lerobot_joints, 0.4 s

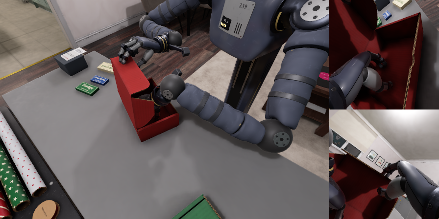R joints 49 40 -77 134 -38 -76 81, 532 -61 204, 86 16 -48, 48 9 88, 38, tips 15 25 124, 24 78 125, 6 78 124, -10 39 65, -21 38 57. L joints 42 26 -49 105 47 -72 3, 527 28 18, 2 -2 -100, -62 79 -3, 52, tips 15 -14 125, 24 -80 125, 6 -80 125, -10 -40 66, -21 -39 60. Torso joints 592. Base. Camera 659 429 526, -30 -58 -75, -86 50 -5
{"right_j1.pos": 49.3, "right_j2.pos": 39.8, "right_j3.pos": -76.6, "right_j4.pos": 133.7, "right_j5.pos": -38.3, "right_j6.pos": -75.6, "right_j7.pos": 81.4, "right_grip.pos": 40, "right_thumb_x.pos": 14.7, "right_thumb_y.pos": 24.7, "right_thumb_z.pos": 124.4, "right_index_x.pos": 23.6, "right_index_y.pos": 77.8, "right_index_z.pos": 124.5, "right_middle_x.pos": 6.3, "right_middle_y.pos": 77.8, "right_middle_z.pos": 124.0, "right_ring_x.pos": -9.7, "right_ring_y.pos": 39.2, "right_ring_z.pos": 64.7, "right_little_x.pos": -20.9, "right_little_y.pos": 38.2, "right_little_z.pos": 57.3, "left_j1.pos": 41.5, "left_j2.pos": 26.2, "left_j3.pos": -48.9, "left_j4.pos": 105.2, "left_j5.pos": 47.5, "left_j6.pos": -72.1, "left_j7.pos": 3.1, "left_grip.pos": 54, "left_thumb_x.pos": 15.2, "left_thumb_y.pos": -13.6, "left_thumb_z.pos": 124.8, "left_index_x.pos": 23.7, "left_index_y.pos": -80.0, "left_index_z.pos": 125.4, "left_middle_x.pos": 6.2, "left_middle_y.pos": -80.4, "left_middle_z.pos": 125.4, "left_ring_x.pos": -9.7, "left_ring_y.pos": -39.7, "left_ring_z.pos": 66.5, "left_little_x.pos": -21.2, "left_little_y.pos": -39.0, "left_little_z.pos": 59.6, "t1.pos": 592.2, "forward.pos": 0.0, "left.pos": 0.0, "turn_left.pos": 0.0}

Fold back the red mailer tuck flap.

{"right_j1.pos": 55.6, "right_j2.pos": 38.8, "right_j3.pos": -73.2, "right_j4.pos": 137.3, "right_j5.pos": -20.3, "right_j6.pos": -81.4, "right_j7.pos": 74.9, "right_grip.pos": 31, "right_thumb_x.pos": 14.9, "right_thumb_y.pos": 24.5, "right_thumb_z.pos": 124.4, "right_index_x.pos": 23.3, "right_index_y.pos": 68.9, "right_index_z.pos": 124.5, "right_middle_x.pos": 7.0, "right_middle_y.pos": 67.5, "right_middle_z.pos": 124.4, "right_ring_x.pos": -9.7, "right_ring_y.pos": 40.5, "right_ring_z.pos": 68.8, "right_little_x.pos": -20.7, "right_little_y.pos": 38.1, "right_little_z.pos": 58.2, "left_j1.pos": 40.1, "left_j2.pos": 26.7, "left_j3.pos": -49.0, "left_j4.pos": 104.5, "left_j5.pos": 47.1, "left_j6.pos": -69.8, "left_j7.pos": 2.0, "left_grip.pos": 55, "left_thumb_x.pos": 13.2, "left_thumb_y.pos": -13.0, "left_thumb_z.pos": 125.0, "left_index_x.pos": 23.7, "left_index_y.pos": -80.2, "left_index_z.pos": 125.4, "left_middle_x.pos": 6.3, "left_middle_y.pos": -80.2, "left_middle_z.pos": 125.5, "left_ring_x.pos": -9.8, "left_ring_y.pos": -39.7, "left_ring_z.pos": 66.5, "left_little_x.pos": -21.0, "left_little_y.pos": -39.0, "left_little_z.pos": 59.4, "t1.pos": 590.7, "forward.pos": 0.0, "left.pos": 0.0, "turn_left.pos": 0.0}
